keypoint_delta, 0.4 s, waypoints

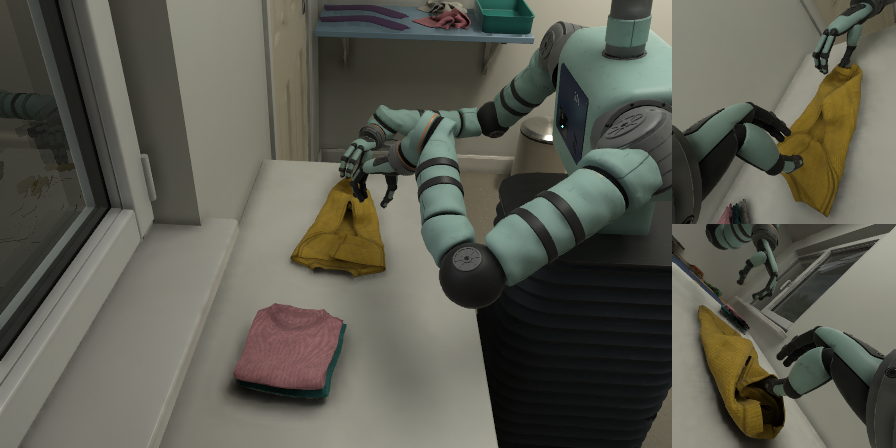R 39 681 1153, -37 71 -60, -37 -71 -60, 30, tips 12 18 104, 18 61 105, 3 61 105. L 81 615 956, -7 100 4, 87 7 -49, 31, tips 12 -18 104, 18 -61 105, 3 -62 105. Base. Camera 1542, 1 58 82, 100 -1 0

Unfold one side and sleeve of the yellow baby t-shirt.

R503499497501498500503506504t500500500i500500500m500500500 L500501500497499502505500497t500500500i500501500m500501500 B500500500
